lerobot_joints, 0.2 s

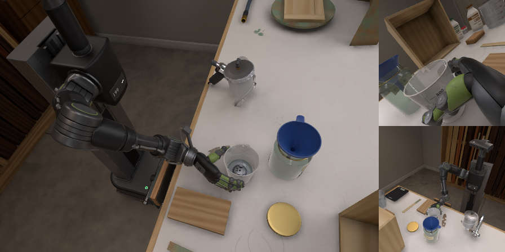R joints 131 35 12 115 -6 59 50, 603 -185 971, 82 50 -26, 52 -85 1, 83, tips 16 -10 109, 25 111 103, 6 113 108, -11 113 103, -31 106 84. Torso joints 762. Camera 635 -498 1678, -25 50 -83, 95 29 -12
{"j1.pos": 131.1, "j2.pos": 35.0, "j3.pos": 11.9, "j4.pos": 114.8, "j5.pos": -5.7, "j6.pos": 58.8, "j7.pos": 49.7, "grip.pos": 100, "thumb_x.pos": 16.3, "thumb_y.pos": -9.5, "thumb_z.pos": 108.7, "index_x.pos": 24.7, "index_y.pos": 110.9, "index_z.pos": 103.2, "middle_x.pos": 6.3, "middle_y.pos": 112.8, "middle_z.pos": 107.6, "ring_x.pos": -11.0, "ring_y.pos": 113.3, "ring_z.pos": 103.1, "little_x.pos": -31.4, "little_y.pos": 106.5, "little_z.pos": 84.3, "t1.pos": 761.9}

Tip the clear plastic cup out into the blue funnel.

{"j1.pos": 128.0, "j2.pos": 33.1, "j3.pos": 14.1, "j4.pos": 110.9, "j5.pos": -4.3, "j6.pos": 57.8, "j7.pos": 49.8, "grip.pos": 99, "thumb_x.pos": 16.4, "thumb_y.pos": -13.2, "thumb_z.pos": 107.6, "index_x.pos": 24.7, "index_y.pos": 110.4, "index_z.pos": 103.5, "middle_x.pos": 5.8, "middle_y.pos": 113.2, "middle_z.pos": 107.5, "ring_x.pos": -11.1, "ring_y.pos": 114.1, "ring_z.pos": 102.4, "little_x.pos": -31.7, "little_y.pos": 107.7, "little_z.pos": 83.1, "t1.pos": 761.9}
